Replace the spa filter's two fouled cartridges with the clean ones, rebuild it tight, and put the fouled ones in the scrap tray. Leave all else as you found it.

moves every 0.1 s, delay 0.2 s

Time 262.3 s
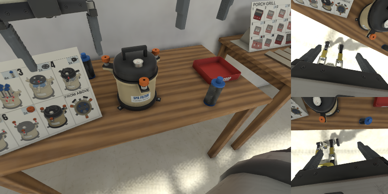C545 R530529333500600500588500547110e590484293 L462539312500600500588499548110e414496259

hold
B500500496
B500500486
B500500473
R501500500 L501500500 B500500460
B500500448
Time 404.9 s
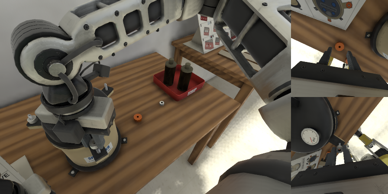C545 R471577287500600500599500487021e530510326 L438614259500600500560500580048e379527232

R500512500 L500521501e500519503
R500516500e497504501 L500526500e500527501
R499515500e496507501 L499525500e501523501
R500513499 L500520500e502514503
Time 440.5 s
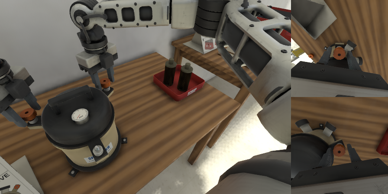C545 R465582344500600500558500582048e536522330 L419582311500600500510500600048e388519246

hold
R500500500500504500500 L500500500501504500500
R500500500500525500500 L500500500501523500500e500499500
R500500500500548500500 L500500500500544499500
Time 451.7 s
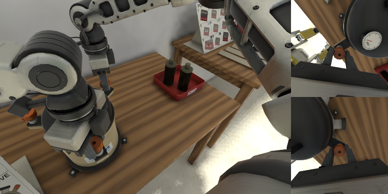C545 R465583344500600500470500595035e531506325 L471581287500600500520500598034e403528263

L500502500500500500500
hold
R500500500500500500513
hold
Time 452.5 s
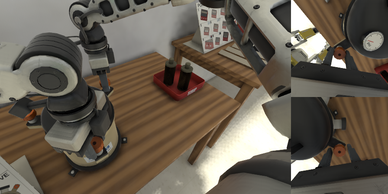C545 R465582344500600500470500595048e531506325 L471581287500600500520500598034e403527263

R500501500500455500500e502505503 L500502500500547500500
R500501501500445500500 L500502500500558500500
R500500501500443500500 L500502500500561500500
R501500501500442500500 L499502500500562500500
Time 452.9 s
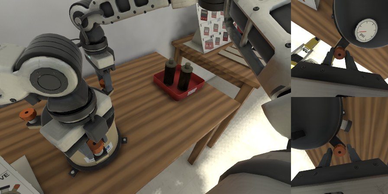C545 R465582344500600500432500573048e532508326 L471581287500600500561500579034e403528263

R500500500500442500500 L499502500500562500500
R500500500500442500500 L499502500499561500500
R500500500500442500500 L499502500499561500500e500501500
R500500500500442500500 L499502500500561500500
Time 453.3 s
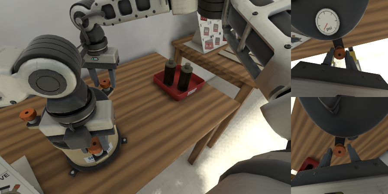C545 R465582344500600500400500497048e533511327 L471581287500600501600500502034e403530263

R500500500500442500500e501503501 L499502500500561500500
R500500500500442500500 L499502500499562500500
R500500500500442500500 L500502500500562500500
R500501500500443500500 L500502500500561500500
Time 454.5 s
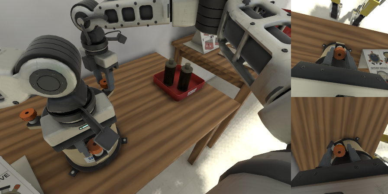C545 R465583344500600500579500439048e536520330 L471582287501600500417501444034e403532263

R500500500499446500500 L500502500500561500500e501499501
R500500500500466500500 L500502500500561500500
R500501500 L500502500500557500500
R500500500500498500500 L500502500500537500500
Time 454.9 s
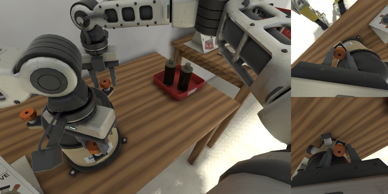C545 R465582344500600500597500524048e536521330 L471582287500600500408500540034e403533263

hold
L500502500500503500500
hold
R500500500500500500460 L500502500500501500514
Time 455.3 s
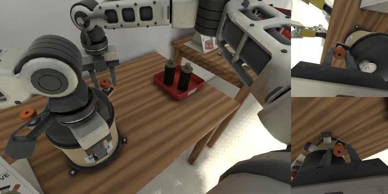C545 R465582344500600500596500529048e536521330 L471582287500600500433500575034e403533263

R500500500500500500460
R500500501500500500465
hold
R500500501500504500500 L500500500500496500500
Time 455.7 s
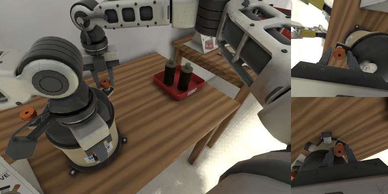C545 R465582344500600500596500529035e536521330 L471582287500600500434500575048e403533263

R500500501500524500500 L500500500500475500500
R500500501500545499500 L500500500500452500500
R500501501500555499500 L500500500500442500500
R500501501500557499500 L500500500500440500500e500496500
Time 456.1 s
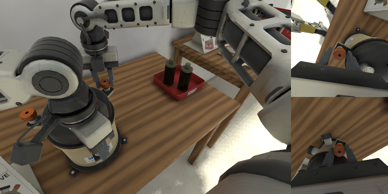C545 R465582344500600500600500506035e536521330 L471582287500600500418500557048e403534263

R500501501500557499500 L500500500500439500500
R500501501500557499500e497493498 L499500501500439501500
R500501501500558499500 L499500501500440500500
R500501501500558500500 L500499500500440500500
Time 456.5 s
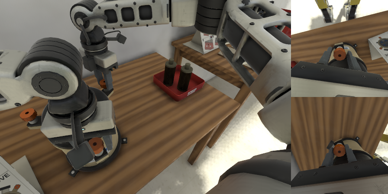C545 R465583344500600500572500431035e535520330 L471582287500600500404501472048e403533263

R500501501500558500500 L500499500500439500500
R500501501500557500500 L500500500500439500500e500496500
R500501501500557500500 L500500500500439500500
R500501501500557500500 L500500500500440500500
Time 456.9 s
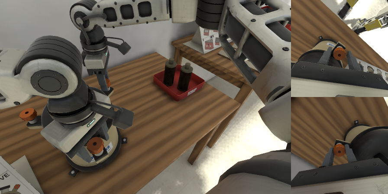C545 R465582344500600500496500400035e535517329 L471582287500600500462500408048e403533263

R500501501500557500500e497492497 L500500501500440500500
R500501501500557500500 L500500501500439500500e500497500
R500501501500557500500 L500500500500439500500
R500501501500557500500 L500500500500439500500
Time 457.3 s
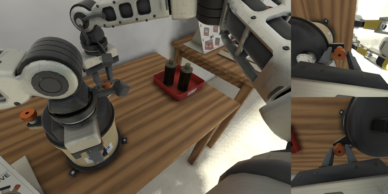C545 R465583344500600500430500428035e534515328 L471582287500600500537500407048e403532263

R500501501500557500500 L500500500500440500500e500496500
R500501501500557500500 L500500500500440500500
R500501501500557500500 L500500500500439500500
R500501501500557500500 L500500501500439500500
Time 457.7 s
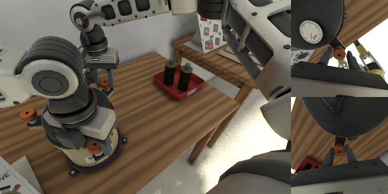C545 R465583344500600500401500515035e533512327 L471582287500600500598500482048e403530263

R500501501500558500500 L500499501500440500500e499494499
R500501500500555500500e496490495 L499500500500440500500
R498501499500535500500 L499500500500439500500
R498501499500515500500 L499500500500443500500
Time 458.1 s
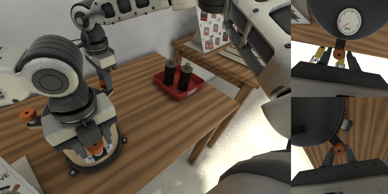C545 R465582344500600500443500582034e532508326 L471581287500600500576500565048e403528263

R498501500 L500500500500464500500
hold
L500500500501498500500
hold
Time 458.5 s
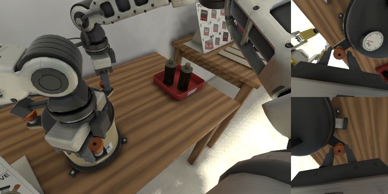C545 R466583344501600500460500591034e531507325 L471582287500600500520500598048e403527263

hold
R498501500500502501514 L499500501500500500460
L499500501500500500460
L500500500500500500460
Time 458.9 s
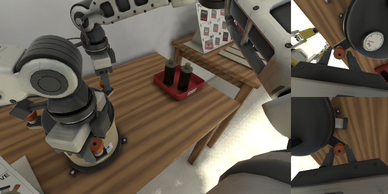C545 R466583344501600500460500592034e531507325 L471582287500600501520499598048e403527263

hold
R500500499500501500500 L500500500500500500460
L500500500500500500490
R500498500 L500500500500504500490
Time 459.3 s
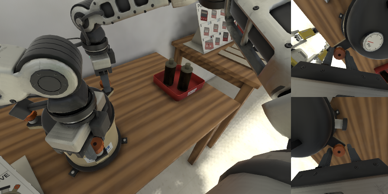C545 R465583344500600500462500592048e532507325 L471582287500600501520499598034e403527263

R500488500 L500500500499525500490
R501479500 L500500500499548500500
R506478498500498500500 L500500500499559500500
R515481495499495500500 L500500500499560500500
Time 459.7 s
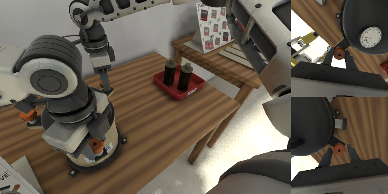C545 R465580344500600500462500592048e532506325 L471582287500600500543500590034e403527263

R529481490499486500500 L500500500499560500500
R541480486500476500500 L500500500499561500500e500500500
R548479484500470500500 L499500500499561500500
R551479483500469499500 L499500500499560500500
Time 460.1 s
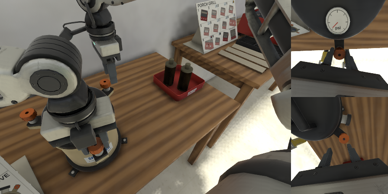C545 R474571341500600500449500586048e540501324 L471582287500600501597500524034e403530263

R552479482500469499500 L499500500499560500500
R552479482500468499500 L499500500500561501500
R552479482499468500500 L499500500500561501500e500499500
R552480482499468499500e552511482 L499500500500561501500
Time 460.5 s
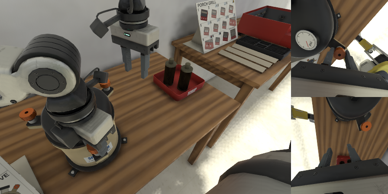C545 R496561333500600501416499554048e563498321 L471581287501600500580500439034e402530263

R551480482500468499500e549514480 L498500500500561501500
R549480483500469499500e544518479 L498501500500561500500
R541484486499475499500e535520482 L498501501500560501500
R530488489499482499500e523516487 L498501501500560501500
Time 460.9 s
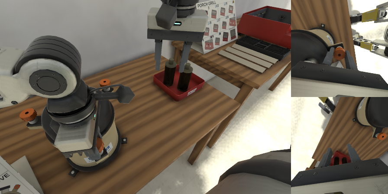C545 R517553325499600501401499510048e586504313 L471582287501600500502500400034e402531263

R516494494499490499500e512508493 L499501501500561500500
L499501501500561500500
R500500501 L499501501500561500500
L499501502500561500500
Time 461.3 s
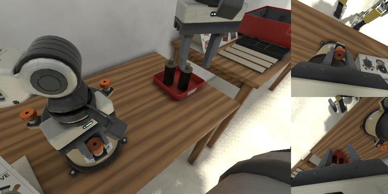C545 R528549321500600500401500488048e597511307 L471582287501600500424500436034e402532263

L499501502500560500500
L499501502500560500500
L500501501500561500500
L500501501500557500500
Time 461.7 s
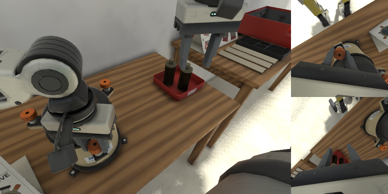C545 R528549322500600500401500488048e597510307 L471582287500600500402500519034e403533264

L500501501500536500500
R500500500 L500501501500514500500
hold
hold
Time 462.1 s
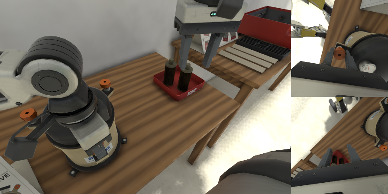C545 R528549322500600500401500488048e597510307 L471582287500600500434500575034e403534263

L500501501500499500514
hold
hold
hold
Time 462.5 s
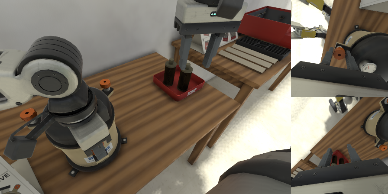C545 R528549322500600500401500488048e597510307 L471582287500600500434500575048e403534263

L501500500500496500500
L501500500500475500500e499495500
L500500500500453500500
L500499500500442500500
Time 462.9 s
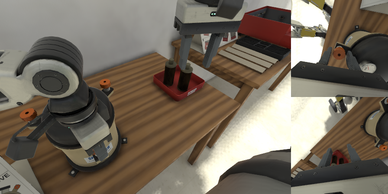C545 R528549322500600500401500488048e597510307 L471582287500600500429500571048e403534263

L500499500500440500500
L500500500500439500500
L500500500500439501500
L500500500500440501500
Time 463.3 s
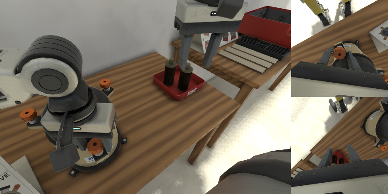C545 R528549322500600500401500488048e597510307 L471582287501600500400501494048e403533263

L500500500500440500500e499496499
L500500500500439500500
L499500500500439500500
L500500500500440500500
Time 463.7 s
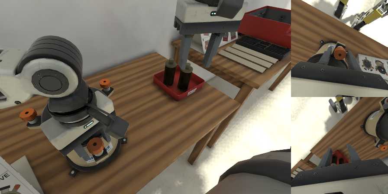C545 R528549322500600500401500488048e597510307 L471582287500600500442500419048e403532263

L500500500500440500500
L500500500500439500500
L500500500500439500500e501494500
L500500500500439500500
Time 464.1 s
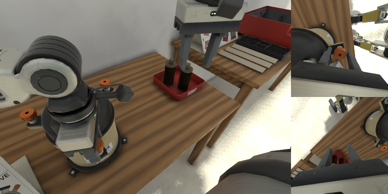C545 R528549322500600500401500488048e597510307 L471582287501600500527500404048e403532263

L500500500500439501500
L500500500500440500500
L500500500500440500500
L500500500500439500500
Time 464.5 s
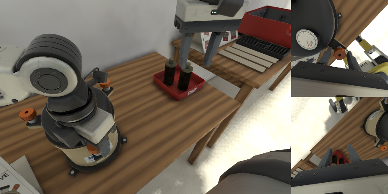C545 R528548322500600500401500488048e597510307 L471581287500600500592500461048e403530263

L500500500500439500500
L500500500500440500500e501495500
L500500500500440500500
L500500500500439500500
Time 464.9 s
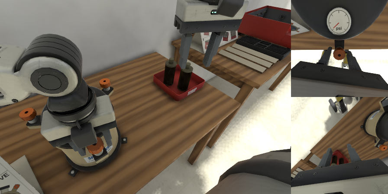C545 R528548322500600500401500488048e597510307 L471581287500600500588500547048e403529263

L500500500500443500500
L499500500500464500500
hold
L500500500500498500500
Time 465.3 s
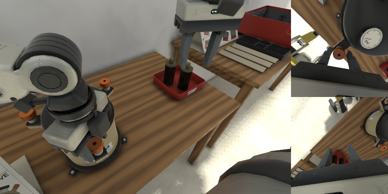C545 R528548322500600500401500488048e597510307 L471581287500600500525500597048e403528263

hold
hold
L500500500500500500460
L500500500500500500460
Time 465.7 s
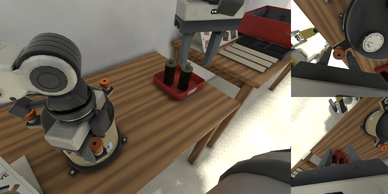C545 R528548322500600500401500488048e597510307 L471581287500600500520500598048e403527263

L500500500500500500460
L500500501500500500490
L500500501501504500490
L500500500501525500490
